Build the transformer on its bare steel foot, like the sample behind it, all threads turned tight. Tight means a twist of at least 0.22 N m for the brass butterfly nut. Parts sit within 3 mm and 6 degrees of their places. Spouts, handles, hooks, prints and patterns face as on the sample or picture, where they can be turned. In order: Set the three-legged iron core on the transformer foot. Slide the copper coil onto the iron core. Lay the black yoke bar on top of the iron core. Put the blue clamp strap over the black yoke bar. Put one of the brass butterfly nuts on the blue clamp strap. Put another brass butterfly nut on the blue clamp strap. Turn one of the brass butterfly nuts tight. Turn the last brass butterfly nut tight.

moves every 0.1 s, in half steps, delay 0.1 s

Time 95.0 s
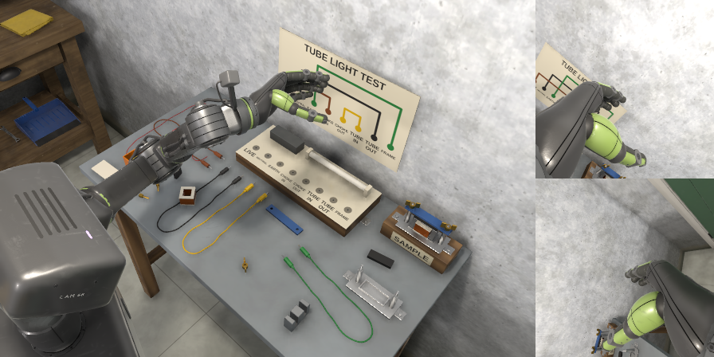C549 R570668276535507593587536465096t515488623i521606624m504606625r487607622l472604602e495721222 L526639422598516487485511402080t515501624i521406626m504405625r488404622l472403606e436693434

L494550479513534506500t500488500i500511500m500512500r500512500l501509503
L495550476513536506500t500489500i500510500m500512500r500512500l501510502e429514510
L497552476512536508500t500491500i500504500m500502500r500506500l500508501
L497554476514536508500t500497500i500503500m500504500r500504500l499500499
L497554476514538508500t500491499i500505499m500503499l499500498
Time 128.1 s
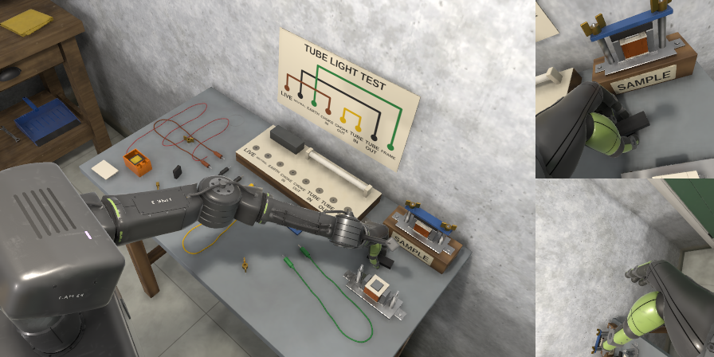C549 R570668276535507593587536465096t515488623i521606624m504606625r487607622l472604602e495721222 L575757412527595482447500415015t516477625i515436626m506457574r490460566l479461560e474691403

Lt500492499
Lt499493499
Lt499496499i500504499
Lt500490497i502511497m500500498r500500498l500500498
Lt500484495i502517494m500500497r500500497
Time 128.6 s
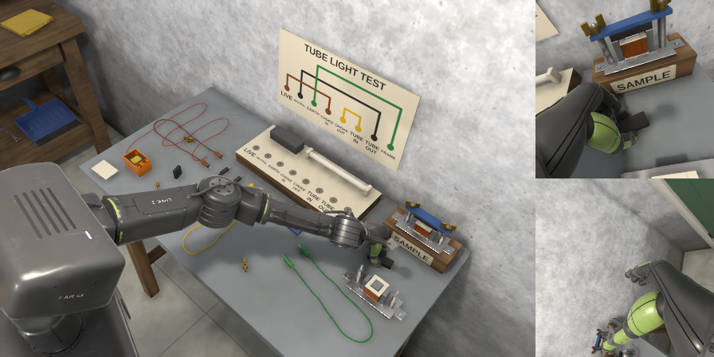C549 R570668276535507593587536465096t515488623i521606624m504606625r487607622l472604602e495721222 L575758411527595482447500415010t516472625i515437625m506457574r490460566l479461559e474691403

Lt501482494i503517494m500500497r500500497l501500497
Lt501482495m500500497r500500497
Lm500500497r500500497l501499497
Li502515495m500500497r500500497
Lm500500497r500500497l500500498
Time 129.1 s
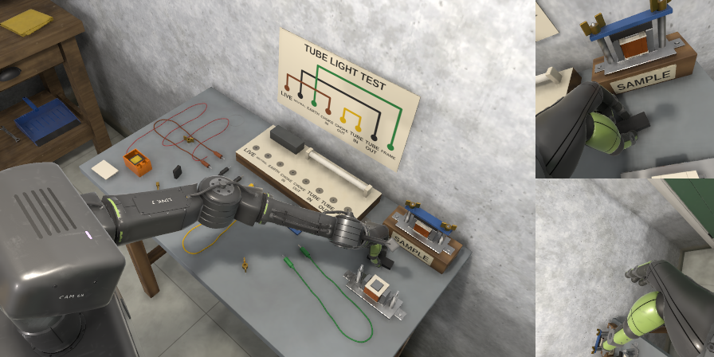C549 R570668276535507593587536465096t515488623i521606624m504606625r487607622l472604602e495721222 L575758411527595482447500415009t516472624i516438625m507456569r490460560l479460555e474691403

Lm500500497r500500497l500500498
hold
Lm500500497r500499498l500499498
hold
hold
Lm500499498r499499499l500499499
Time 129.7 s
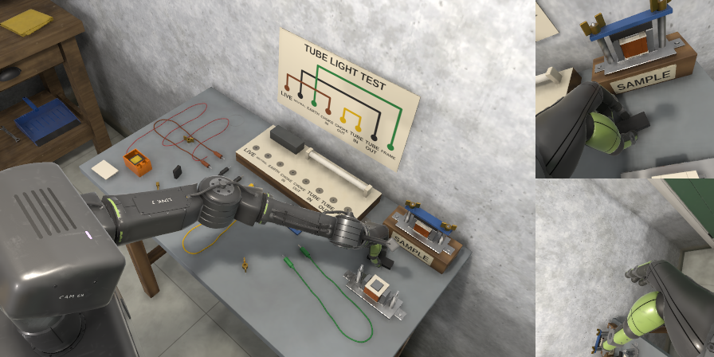C549 R570668276535507593587536465096t515488623i521606624m504606625r487607622l472604602e495721222 L575758411527595482447500415010t516472624i516438625m507455563r490458557l478458551e474691403

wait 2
L496500503r500499499
L496494503
L496484503
L496464503t501486496i502513496e499478516
L496448501t501491498i501508498r500499499l500500499e498472521
L496444501t501492498e497472519
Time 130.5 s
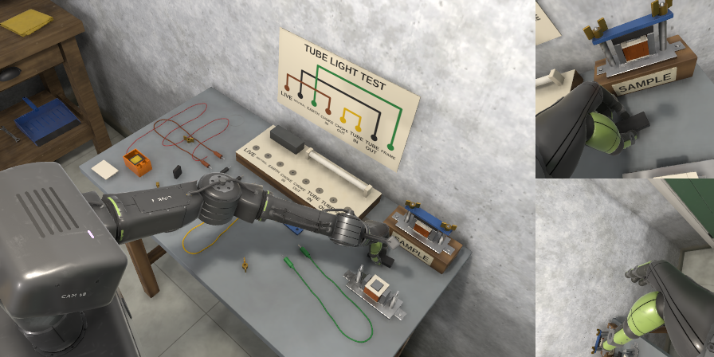C549 R570668276535507593587536465096t515488623i521606624m504606625r487607622l472604602e495721222 L575753412527595483447500415010t516471624i516437625m507455563r490457556l478458551e474687407

L496452499t501490497i501510497e499474515
L498468500t501488497i501512497e501486506
Lt502486496i502513496e502496500
Lt501485496i502515495
Lt502483495i503517494
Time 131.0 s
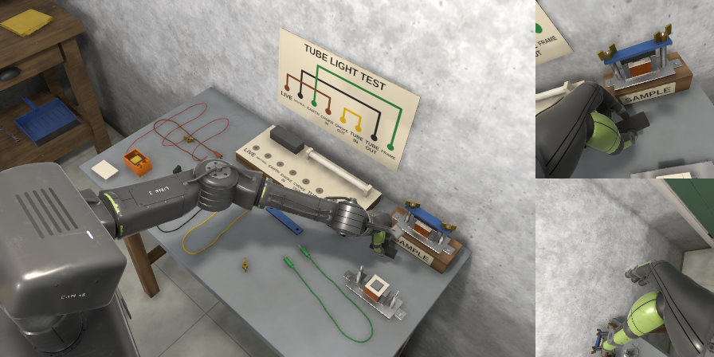C549 R570668276535507593587536465096t515488623i521606624m504606625r487607622l472604602e495721222 L575746412527595483447500415010t516471624i515437625m507455563r490457555l478458550e473684409

hold
hold
hold
hold
hold
L495476497
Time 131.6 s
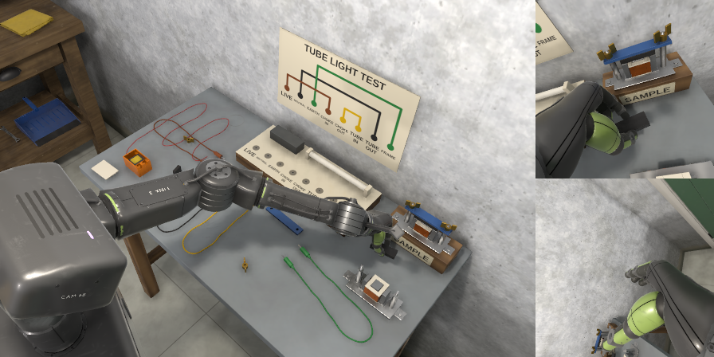C549 R570668276535507593587536465096t515488623i521606624m504606625r487607622l472604602e495721222 L575745412527595483447500415009t516471624i516438625m507455563r490457555l478458550e473684409

L494454489500502500500
L487440466502508500500
L479440443502512500500
L473452424502518500500
L472472418500520502500e496482509
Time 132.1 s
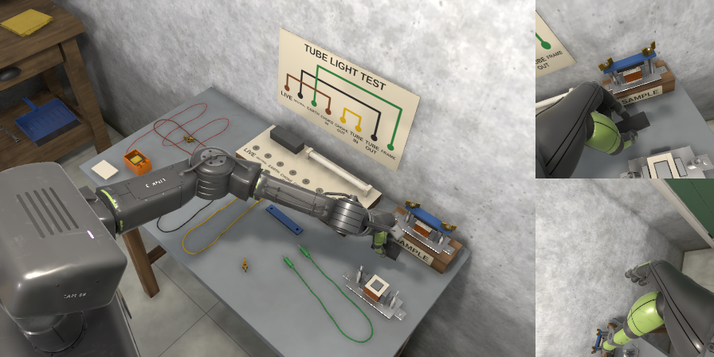C549 R570668276535507593587536465096t515488623i521606624m504606625r487607622l472604602e495721222 L572733400526595482440502420009t516471624i516438625m507455563r490457555l478458550e471679414

L476506425500518502500
L480532441500514500500
L485544466500508500500
L494538489
L498522500
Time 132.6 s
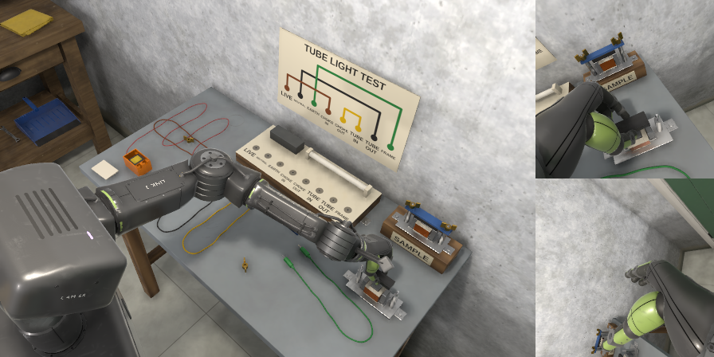C549 R570668276535507593587536465096t515488623i521606624m504606625r487607622l472604602e495721222 L568741387524595480432501427009t516471624i516438625m507455563r490457555l478458550e471682413

hold
hold
hold
L496508501
L496520501500502500500
L496518501
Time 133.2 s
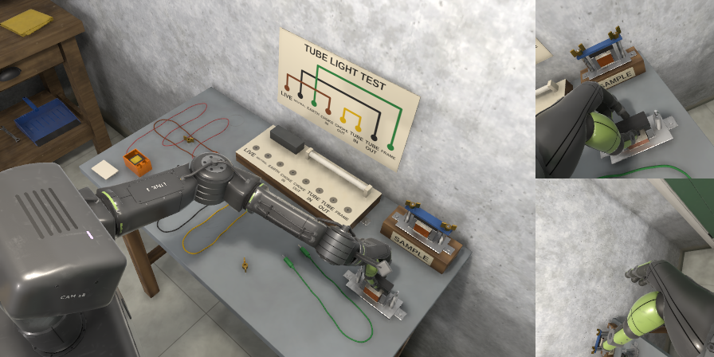C549 R570668276535507593587536465096t515488623i521606624m504606625r487607622l472604602e495721222 L568743387523595480431501427009t516471624i516438625m507455563r490457555l478458550e471684412

L496508501
hold
L496498501
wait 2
Lt501492498i501508498
Lt500499500i500501500
Lt500502500i500498500
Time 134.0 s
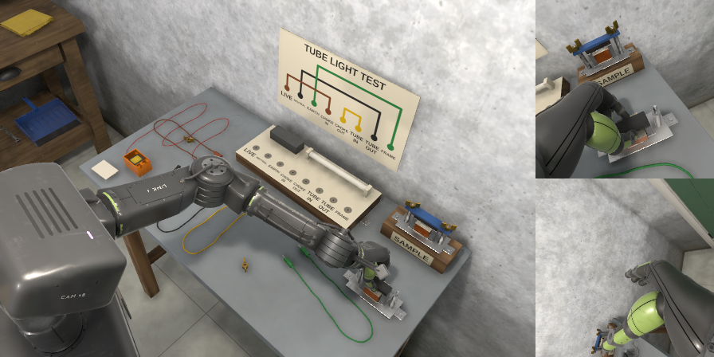C549 R570668276535507593587536465096t515488623i521606624m504606625r487607622l472604602e495721222 L568745387523595480431501427010t516471624i516437625m507455563r490457555l478458550e470685412

L498496500t500504500i500496500
Lt500510500i500489500m500500502r500501502l500501501
L496494501t500511500i500488500m500501506r500502506l501502505
L491476508t499507500i500492500m500500507r500501504l501501504
L481456518502500502500t499502500m500500506r500503504l501502504
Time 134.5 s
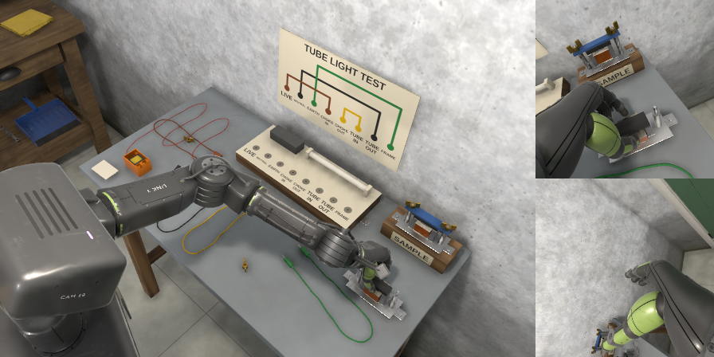C549 R570668276535507593587536465096t515488623i521606624m504606625r487607622l472604602e495721222 L567744387523595480431501427026t516482624i515425626m507456567r490458559l478460553e470684413

L460448538505500505500m500500506r500501505l500501504e475462539
L438452561505500507500e458462555
L427460575508502509500r500499503l500499503e441466562
L428470573508502509500r500500502l501500502e441472554
L454480545
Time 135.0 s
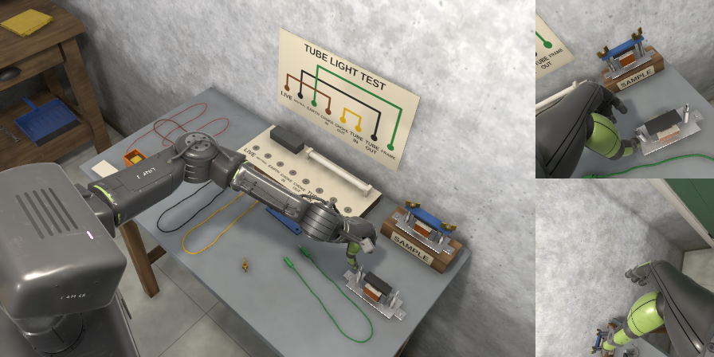C549 R570668276535507593587536465096t515488623i521606624m504606625r487607622l472604602e495721222 L554732401518597485431502428028t515483625i515424626m507456574r490459565l478461559e458675427

L483492516501500504500
hold
hold
hold
L496498501
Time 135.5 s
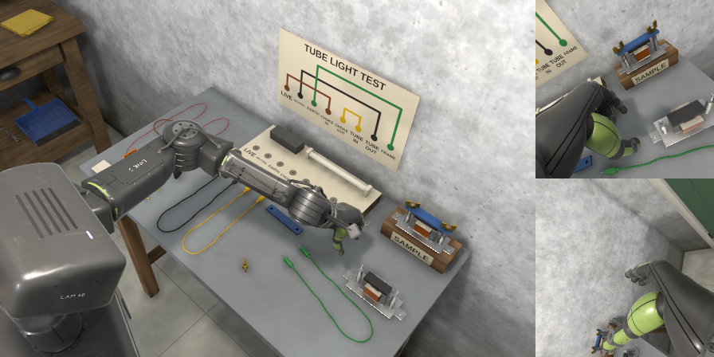C549 R570668276535507593587536465096t515488623i521606624m504606625r487607622l472604602e495721222 L551731405516598486431501428028t515483625i515424626m507456574r490460566l479461560e456674428

Lt500501500i500498500
Lt499507501i499491501
Lt499517501i499481501
Lt500524499i500477499
Lt501522498i501481497
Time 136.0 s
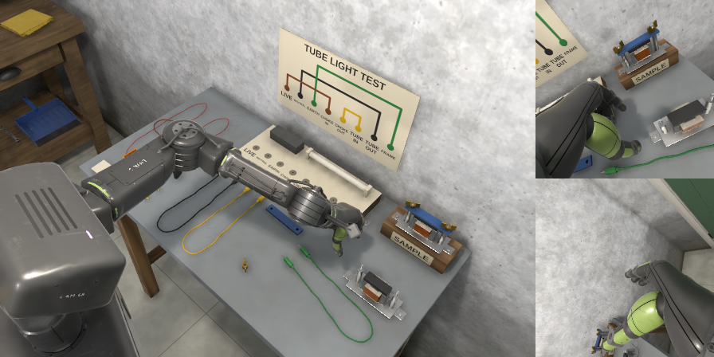C549 R570668276535507593587536465096t515488623i521606624m504606625r487607622l472604602e495721222 L550731405516598486431501428047t514494626i514409627m507456574r490460566l479461560e456674428

hold
hold
hold
hold
L481504518502500502500t500487501i500511501
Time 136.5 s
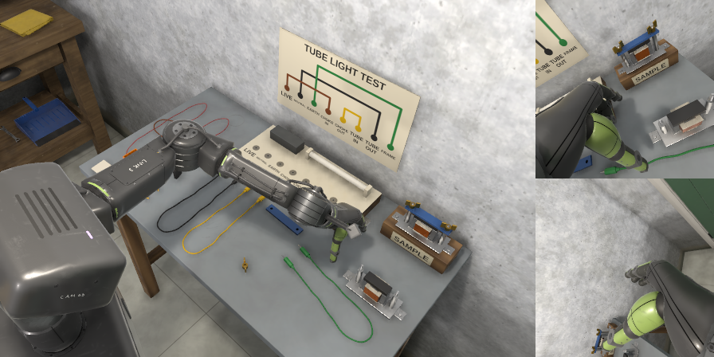C549 R570668276535507593587536465096t515488623i521606624m504606625r487607622l472604602e495721222 L550731405516598486431501428071t516512623i515395624m507456574r490460566l479461560e456674428

L466512535505500503500t500484500
L451520550505502505500t500485496i500513499
L443524556505502507500t499488490i499513489
L440526560505500507500t500488484i500514483e452498525
L438526561505502507500t501490493i500507495
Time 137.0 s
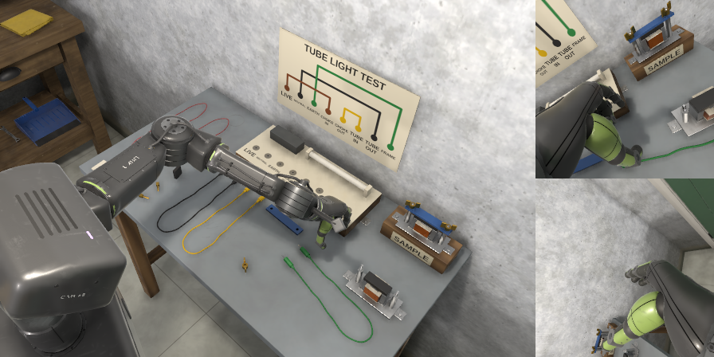C549 R570668276535507593587536465096t515488623i521606624m504606625r487607622l472604602e495721222 L538737418511599491430501428035t516488614i515419615m507456574r490460566l479461560e445675435

L439526563505502507500t500489498i501510497m500500498r500500498l500499498
L437528563508502509500t499500499i500501499m499500500r499500500l500499500
L439528563508500509500t500494497i502508495m500500499r500500499l500500499
L440528560505500507500t501487494i502513494m500500497r500500497l500500497e450496516
L441528556505500507500t502481494i503518493l501500497
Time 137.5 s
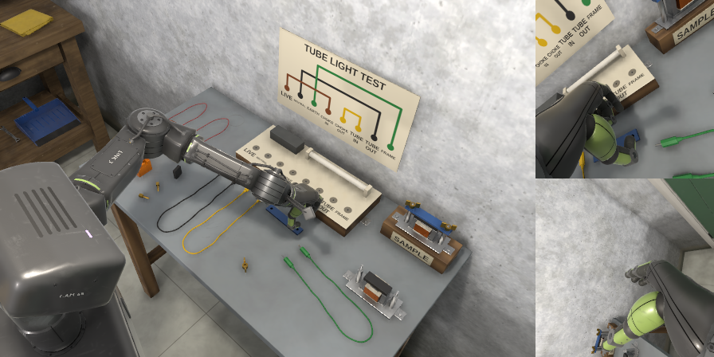C549 R570668276535507593587536465096t515488623i521606624m504606625r487607622l472604602e495721222 L523744433504600496429500429023t516479610i516427610m506456573r490460565l479461559e431675440

L447526551505502507500t500508498i499492498m500500502r500500502l500500502
L462528536505502505500m500501503r500500502l500501502
L478528523t499515501i498485501m500500503r500500502l500500502
L492518510r500500501l500500501
Lm500500501
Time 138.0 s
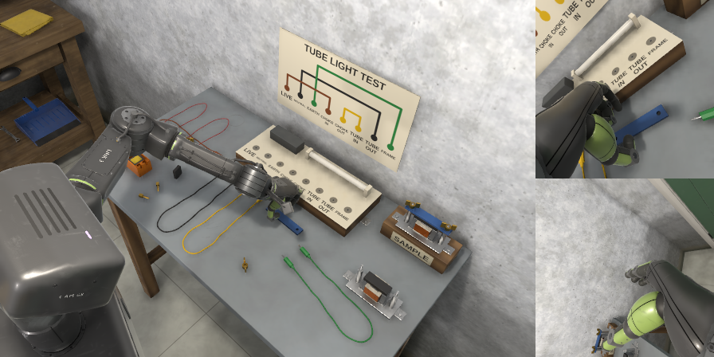C549 R570668276535507593587536465096t515488623i521606624m504606625r487607622l472604602e495721222 L513752444500600500429500430029t516484607i516422607m506456574r490460565l479461559e424677441

Lr500500501
L498496498
L498498498t501496499i501505500
L500510500t501495499
L502524498i501505500
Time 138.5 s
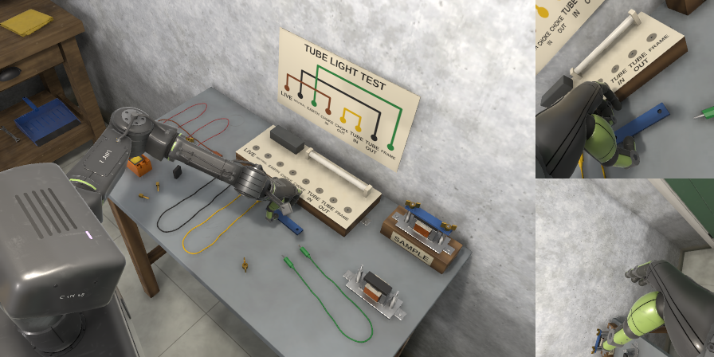C549 R570668276535507593587536465096t515488623i521606624m504606625r487607622l472604602e495721222 L513754444500600500428500430024t517480606i517426607m506457574r490460566l478461560e425677441

L502532498t500496500i500505500
L500536500i500505500
L500530500i500505500
L498522498t500499500i500505500
L498512498t501497500i501505500
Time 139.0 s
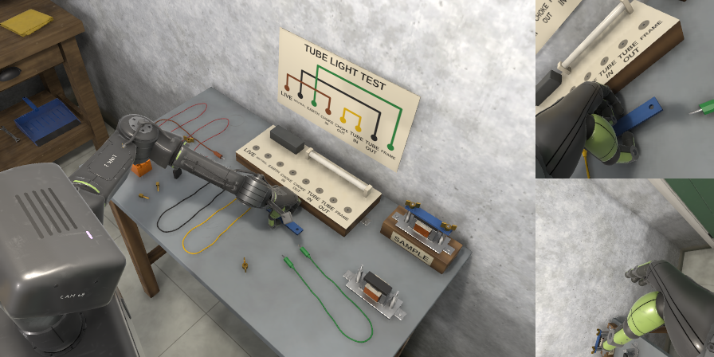C549 R570668276535507593587536465096t515488623i521606624m504606625r487607622l472604602e495721222 L514761444500600500429500430017t516477606i517433607m506457574r490460566l478461560e427681440

Lt501496500i501505500
Lt501496500i500499500
Lt500496500
Lt500501500i500501500
Lt500499499i500504499m500500499r500500499l501500499
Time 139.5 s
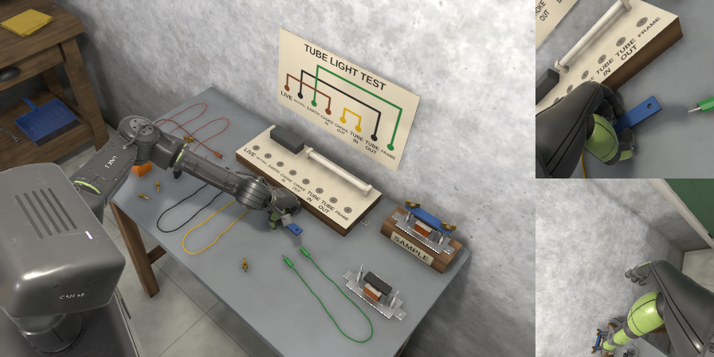C549 R570668276535507593587536465096t515488623i521606624m504606625r487607622l472604602e495721222 L514762444500600500429500430011t517472606i518435607m506457574r490460566l478461560e427682440

Lt500497498i501507498m500500497r500500497l501500497
Lt500495498i501506498
Lm500500497r500500497l501500497
Lt500495498i501507498m500500497r500500497l501500497
Lm500500497r500500497
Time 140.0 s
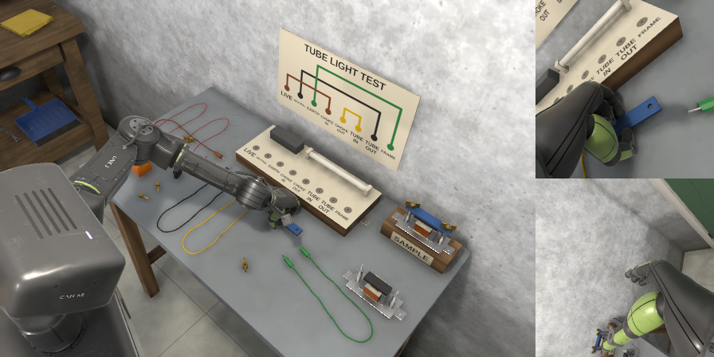C549 R570668276535507593587536465096t515488623i521606624m504606625r487607622l472604602e495721222 L514762444500600500429500430010t517471606i518437608m507457570r490460562l479461556e427682440

L498498500m500500497r500500497l500500498
L498492500e506488501
L498482500m500500497r500499497l500499498e502486502
L500464500
L498452498m500500497
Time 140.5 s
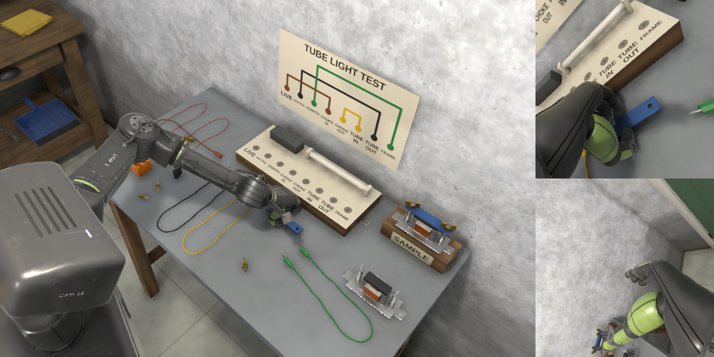C549 R570668276535507593587536465096t515488623i521606624m504606625r487607622l472604602e495721222 L514759444500600500429500430009t518471607i518437608m507457566r491460558l479460552e427679440

L500448498m500499498r499499499l500499499
L500452500
L498470500
Lm500499499r500499499l500499499
hold
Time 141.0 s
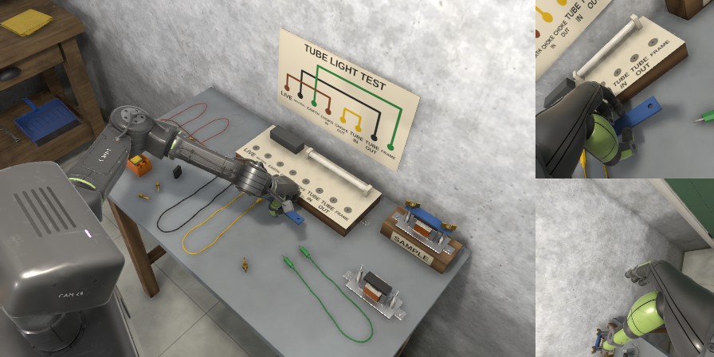C549 R570668276535507593587536465096t515488623i521606624m504606625r487607622l472604602e495721222 L514749444500600500429500430010t518471607i518436608m507455563r490458556l478458551e425676441

hold
hold
hold
L500500498
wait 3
L515482481
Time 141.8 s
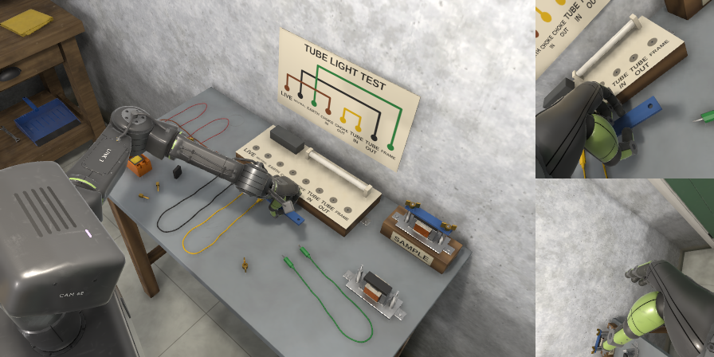C549 R570668276535507593587536465096t515488623i521606624m504606625r487607622l472604602e495721222 L514750444500600500429500430010t518471607i518436608m507455563r490458556l478458551e425676441

L533464461
L552448443e555484489
L561444435500498500500e570482483
L568446428e573482478
L571452425e578486471
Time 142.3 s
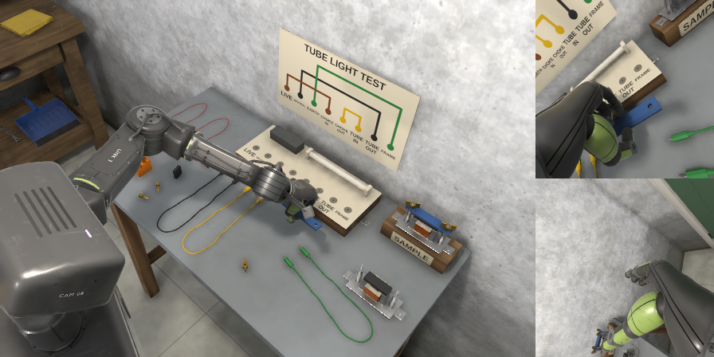C549 R570668276535507593587536465096t515488623i521606624m504606625r487607622l472604602e495721222 L530737427500600500429500429010t518471607i518436608m507455563r490458556l478458551e439672437

L571462423500500498500e579490465
L572466421e583492456
L574476421498498498500e584498447
L576486420e582500440
L574498421e579506432
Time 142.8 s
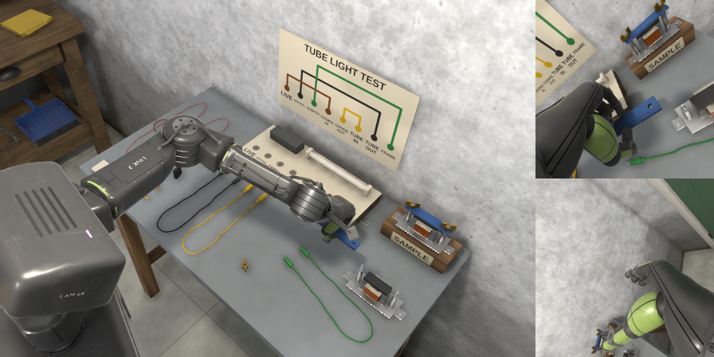C549 R570668276535507593587536465096t515488623i521606624m504606625r487607622l472604602e495721222 L548731408501600498430499429010t518471607i518436608m507455563r490458556l478458551e462671425

L574504421500500498500e579512422
L572514421499500496500e570518417
L569522426e563520413
L547530448
L525532471500498498500
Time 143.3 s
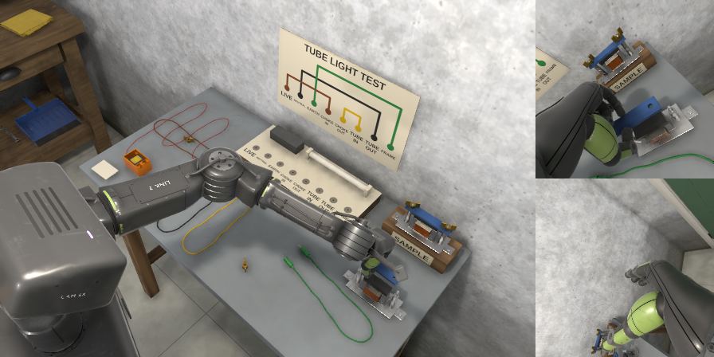C549 R570668276535507593586536465096t515488623i521606624m504606625r487607622l472604602e495721222 L567737387501600498430499429010t518471607i518436608m507455563r490458556l478458551e479675404

L508520490t499496498i501508496r500499500
L500506500
hold
hold
hold
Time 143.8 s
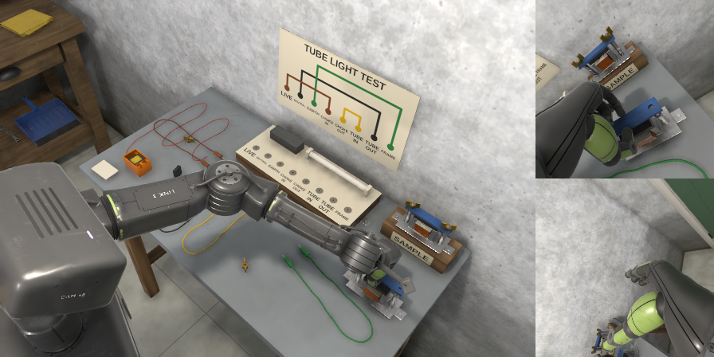C549 R570668276535507593587536465096t515488623i521606624m504606625r487607622l472604602e495721222 L568739387502600497430500428010t517471607i518437608m507455563r490457556l478458551e480677401

hold
L496496501
hold
L496496503
hold
hold
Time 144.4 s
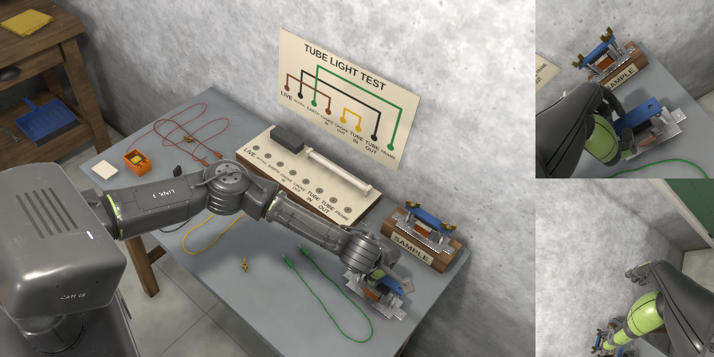C549 R570668276535507593587536465096t515488623i521606624m504606625r487607622l472604602e495721222 L568739387502600497430500428010t517471607i518437608m507455563r490457556l478458551e480677401

L496500501498500498500
L494504501496500499500
L494506501
L496506501
L498506500
L498510500
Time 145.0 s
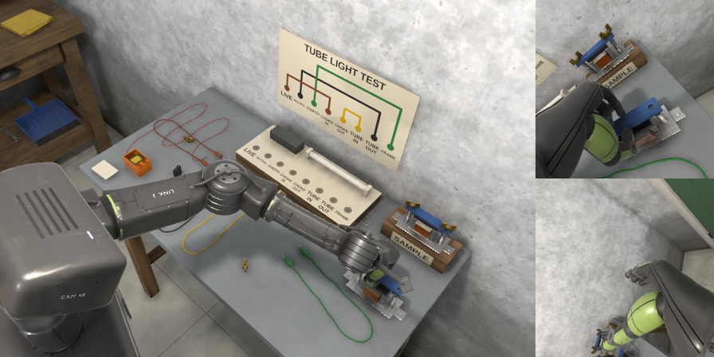C549 R570668276535507593587536465096t515488623i521606624m504606625r487607622l472604602e495721222 L568741387503600495430499428010t517471607i518437608m507455563r490457556l478458551e479678402

L496518501
L496526501
L498520500
L498510500
hold
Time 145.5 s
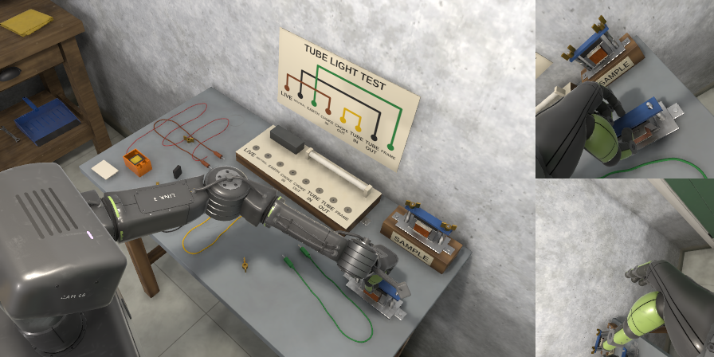C549 R570668276535507593587536465096t515488623i521606624m504606625r487607622l472604602e495721222 L568746387503600496430499428010t517471607i518437608m507455563r490457556l478458551e479681401

hold
hold
Lt500498499i501504498
L496496501t499500500i500501500
Lt500502500i500498500
L498496500t499505501i499495500
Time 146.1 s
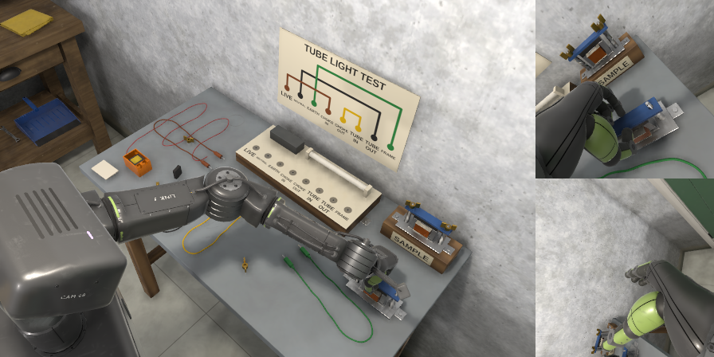C549 R570668276535507593587536465096t515488623i521606624m504606625r487607622l472604602e495721222 L568746387503600496430499428011t517472607i518436608m507455563r490457556l478458551e479681401

L498496500t499510500i498488499m500501503r500501502l500501501
L496494501t499510500i499488499m500501507r500501504l501503503
L489478508i499493499m500502507l501502505
L481460518500498500500t500502499i500498500m500501507r500501506l500501503
L458458545500496500500r500501505l500500502e474470554
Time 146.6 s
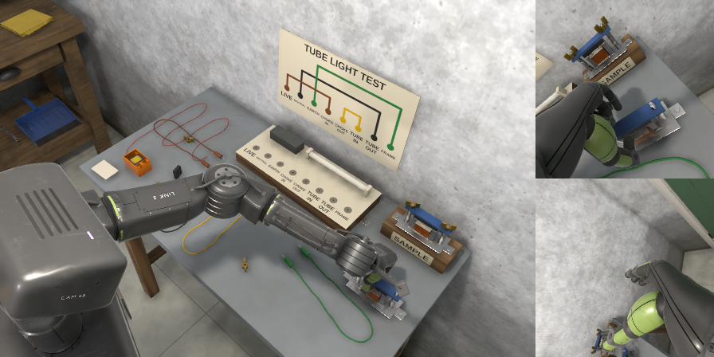C549 R570668276535507593587536465096t515488623i521606624m504606625r487607622l472604602e495721222 L566741389503600496431499428027t516483607i516424607m507457572r490459562l478461555e478679404

L434468568500494500500m500499503r500501505l500499503e453470576
L422474582500492500500r500500502
L427478575500494502500r500500502l500500503
L454484547500496502500m500500501
L483494516
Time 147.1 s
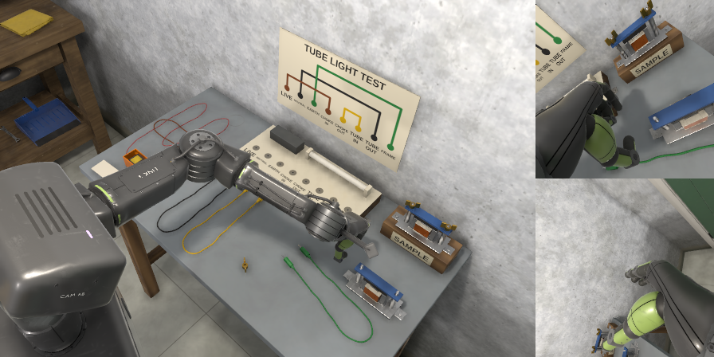C549 R570668276535507593587535465096t515488623i521606624m504606625r487607622l472604602e495721222 L550736406503600496435499424028t516483606i516424608m506456574r490460566l478460559e464674422

hold
hold
hold
hold
hold
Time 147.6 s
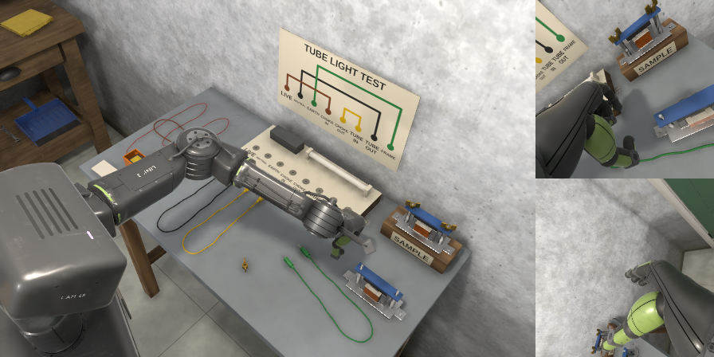C549 R570668276535507593587536465096t515488623i521606624m504606625r487607622l472604602e495721222 L550736405502600496435499424028t516483606i516424608m506456574r490460566l478461559e464674422

L496498503
hold
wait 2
Lt500500501i500499502
Lt501504508i500493510m499499511
Lt503514515i502482516m498486534
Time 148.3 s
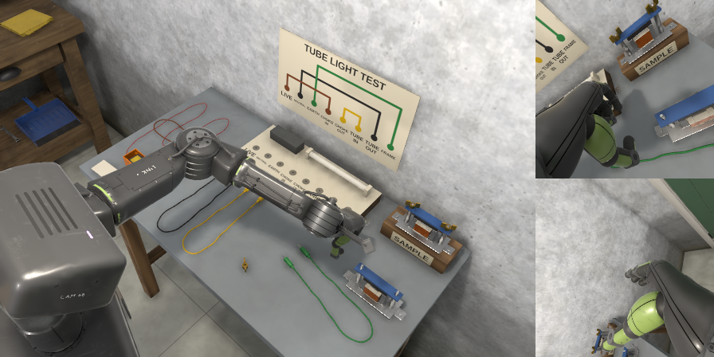C549 R570668276535507593587536465096t515488623i521606624m504606625r487607622l472604602e495721222 L550736406502600496435499424033t517485612i516418615m506456582r490460566l478461559e464674422

Lt498523515i504476513m499463546
Lt498523508i506481505m501443536
Lt498514502i506491501m502452516
Lm501473502
Lt500503499i502499500m500490499
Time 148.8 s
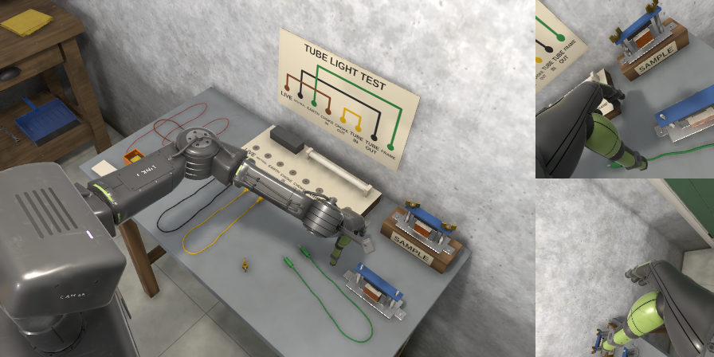C549 R570668276535507593587536465096t515488623i521606624m504606625r487607622l472604602e495721222 L550736406502600496435499424096t516510624i523394624m506397625r490460566l478461559e464674422

hold
hold
hold
hold
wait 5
L476500521495498493500t500482501i500515501m500513500
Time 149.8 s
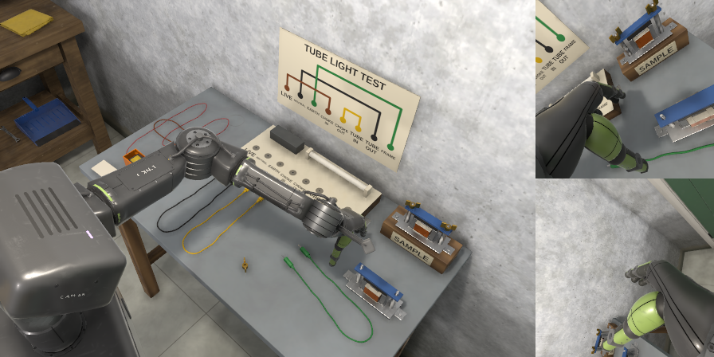C549 R570668276535507593587536465096t515488623i521606624m504606625r487607622l472604602e495721222 L550736406503600496435499424096t515511623i524395624m506394625r490460566l478461559e464674422

L454502545487496484500
L434504568481494477500t500484501i500513500m500513500e403510565
L421504578479494474500t500485501i500511500m500513501e382508565
L418506581479494474500t499486500i500512500m500512500e372512555
L420504581479492474500t500494500i500512500m500512500e371512541
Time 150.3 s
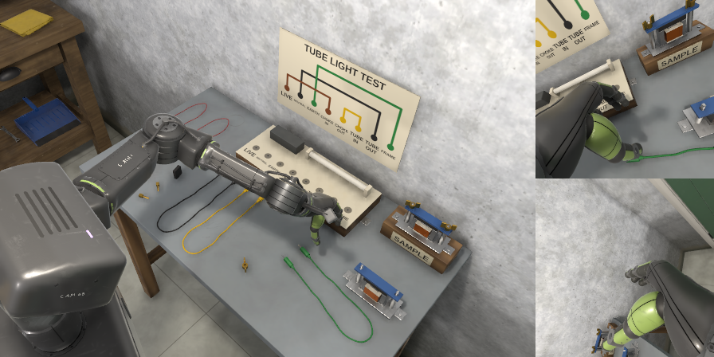C549 R570668276535507593587536465096t515488623i521606624m504606625r487607622l472604602e495721222 L532737425525595480439500421051t515484624i524419625m506417625r490460566l478461559e437677438

L420506581479492474500t500497500i500505500m500506500e371508529
L422506580479492474500t500498500i500504500m500505500e377502517
L420506582481492473500m500504500e383496508
L422506580483494473500t500493499i499505499m500505499r500500499e400488501
L422506580483494475500t500500499i500501500m500501500
